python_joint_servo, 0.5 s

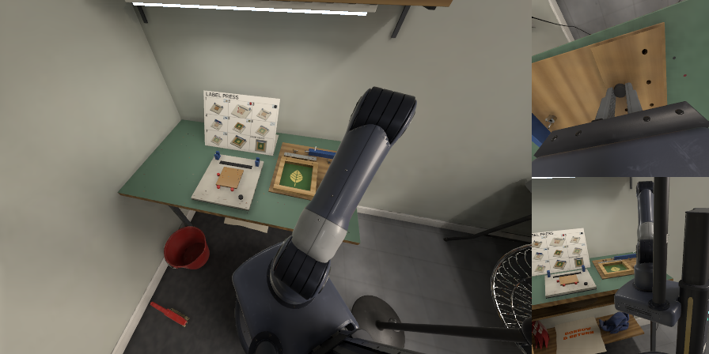R joints 59 49 88 0 43 69, 296 -402 34, 0 -1 -100, -79 62 -1, 21. Torso joints 510. Base. Camera 8 119 729, 56 -27 -79, -44 -90 0
arm.servo_j([1.038, 0.863, 1.529, -0.001, 0.743, 1.199])
arm.gripper.move(0.021)
torso.move(0.510)
base.move(0.000, 0.000, 0.000)

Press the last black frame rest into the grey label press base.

arm.servo_j([1.019, 0.773, 1.548, -0.002, 0.814, 1.219])
arm.gripper.move(0.000)
